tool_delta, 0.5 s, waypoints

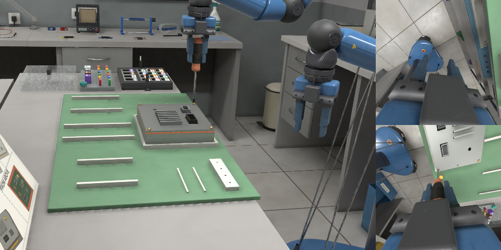R 39 279 1375, 0 100 0, -99 0 -16, 30. L 315 374 1058, 0 100 0, -88 0 48, 50. Base. Camera 1342, 2 34 94, 100 -5 0

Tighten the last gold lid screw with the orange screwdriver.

R500500508500500441471 L500500500 B500500500
